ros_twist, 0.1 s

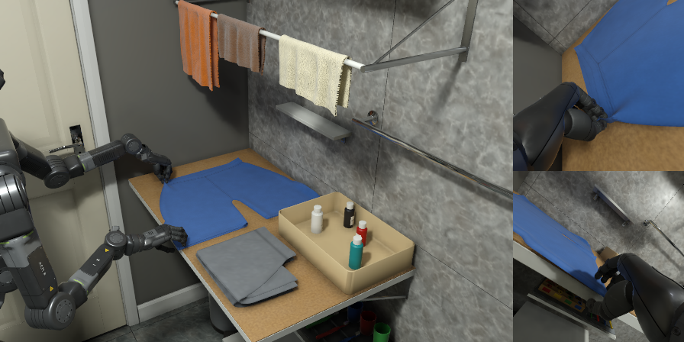R 483 -67 803, 64 0 -77, 77 0 64, 39, tips 15 24 124, 21 78 125, 4 79 125, -12 67 122, -28 70 109. L 611 363 817, 6 0 -100, -100 0 -6, 0, tips 15 -40 124, 22 -51 126, 5 -50 125, -12 -47 122, -28 -49 110. Base. Camera 25 -1398 1806, 45 76 -46, 86 -51 -1

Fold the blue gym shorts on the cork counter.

right_twist: {linear: {x: -0.004, y: -0.002, z: 0.011}, angular: {x: 0.00, y: 0.00, z: 0.00}}
right_gripper: {position: 0.036}
right_thumb: {thumb_x: 0.001, thumb_y: 0.024, thumb_z: 0.000}
right_index: {index_x: 0.000, index_y: 0.000, index_z: 0.000}
right_middle: {middle_x: 0.000, middle_y: 0.000, middle_z: 0.000}
right_ring: {ring_x: 0.000, ring_y: -0.015, ring_z: 0.000}
right_little: {little_x: 0.000, little_y: -0.015, little_z: 0.000}
left_twist: {linear: {x: 0.000, y: 0.000, z: 0.000}, angular: {x: 0.00, y: 0.00, z: 0.00}}
left_gripper: {position: 0.000}
left_thumb: {thumb_x: 0.000, thumb_y: 0.000, thumb_z: 0.000}
left_index: {index_x: 0.000, index_y: 0.000, index_z: 0.000}
left_middle: {middle_x: 0.000, middle_y: 0.000, middle_z: 0.000}
left_ring: {ring_x: 0.000, ring_y: 0.000, ring_z: 0.000}
left_little: {little_x: 0.000, little_y: 0.000, little_z: 0.000}
cmd_vel: {linear: {x: 0.000, y: 0.000}, angular: {z: 0.00}}
